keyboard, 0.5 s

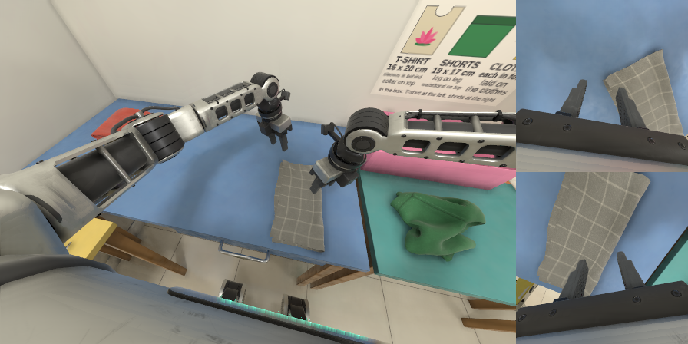R 179 399 266, -4 99 12, 89 -2 46, 46. L 74 415 451, 27 96 1, 62 -17 -77, 46. Base. Head 12 52. Camera 1278, 0 79 62, 100 0 0

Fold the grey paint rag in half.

R> d26 f13 w50 k2 q18 j2 L> d14 f9 s6 i2 e18 j1
